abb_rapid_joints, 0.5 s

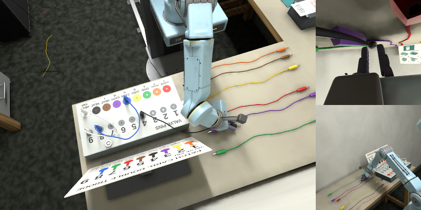R joints 13 55 -3 81 46 67 33, 700 -27 25, 29 67 -68, -93 35 -4, 17. Torso joints 454. Camera 871 -313 780, -42 7 -91, 30 95 -7
MoveAbsJ [13.0,55.3,-3.4,81.4,45.6,67.3,32.5], vmax, fine, tool0;
g_MoveTo 17.4;
Set_torso [453.8];

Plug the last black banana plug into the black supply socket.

MoveAbsJ [13.1,54.9,-3.3,82.2,45.9,66.9,32.2], vmax, fine, tool0;
g_MoveTo 0.4;
